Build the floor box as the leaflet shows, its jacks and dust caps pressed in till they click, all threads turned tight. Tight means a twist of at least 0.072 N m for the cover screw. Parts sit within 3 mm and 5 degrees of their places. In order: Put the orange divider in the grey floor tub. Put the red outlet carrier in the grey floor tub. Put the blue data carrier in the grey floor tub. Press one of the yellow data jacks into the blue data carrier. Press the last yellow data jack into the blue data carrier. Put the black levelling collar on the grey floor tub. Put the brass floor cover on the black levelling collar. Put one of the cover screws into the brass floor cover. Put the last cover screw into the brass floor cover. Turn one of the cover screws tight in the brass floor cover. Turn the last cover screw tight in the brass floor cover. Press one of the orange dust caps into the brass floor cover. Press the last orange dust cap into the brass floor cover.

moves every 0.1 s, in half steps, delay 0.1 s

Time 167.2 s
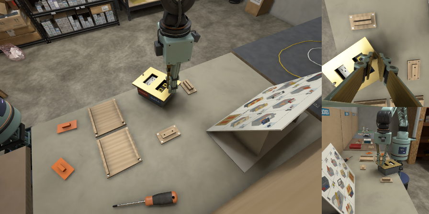C556 R511617357500600500523500403017e403482355

R497470501500486500500
R495464504500466500500
R498472508500446500500
R500486512498430499500
R519496514498424496500
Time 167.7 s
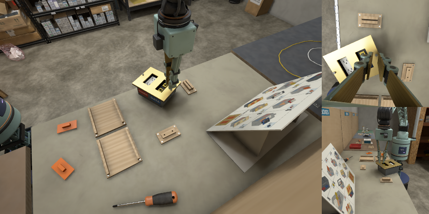C556 R510610358501600500544500410017e401478355

R539496517497424493508
R556500516498422492500
R562504517497422489500
R567500518495422485500
R568500519493422484500
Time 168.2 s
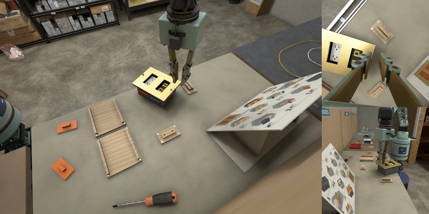C556 R521609362506600500593494463025e404484358

R569500517491424485500
R569502517491424485500
R567502518489424484500
R565500516487424483500
R559500518486424484500
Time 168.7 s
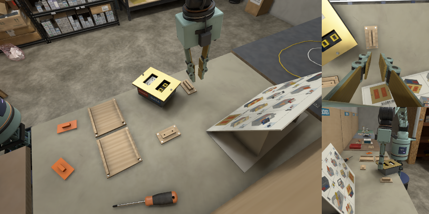C556 R538609367517599500593484534025e410496360

R553500516483426485500
R547502515483426485500
R537498516482426487500
R529500513480426490500
R521500515480426490500
